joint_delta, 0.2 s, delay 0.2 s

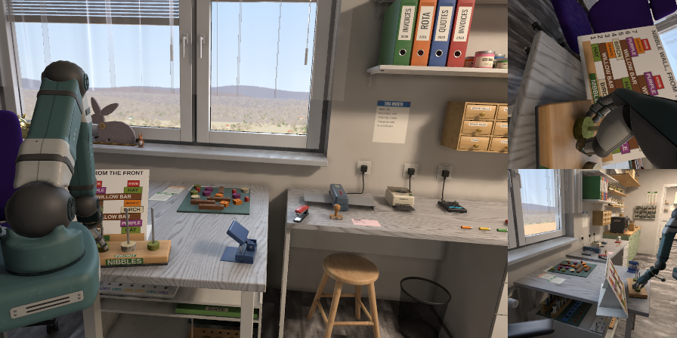R joints -72 36 139 -38 -36, 204 412 807, 40 8 -91, -17 98 1, 41, tips 15 18 124, 24 73 125, 6 74 125. Torso joints 614. Base. Camera 91 -735 1341, 52 82 -23, 85 -53 4

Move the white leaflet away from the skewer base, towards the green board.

R500399521580500512t500495500i499507500m501506500 B500500500
